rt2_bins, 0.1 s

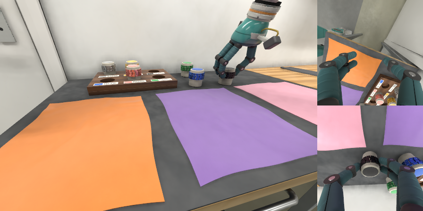R 532 -350 844, 31 2 -95, -2 100 2, 42, tips 0 -30 145, 12 27 147, -12 30 147. L 431 208 931, 0 0 -100, 94 33 0, 61, tips 0 40 145, 12 -39 147, -12 -38 147. Base. Head -14 29. Camera 185 -23 944, 85 -22 -48, -25 -97 0

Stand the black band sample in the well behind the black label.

0 128 128 128 128 128 128 203 128 128 128 128 127 128 128 127 127 128 128 128 128 128 128 129 128 128 128 128 128 128 128 128 128 128 128 128 128 128
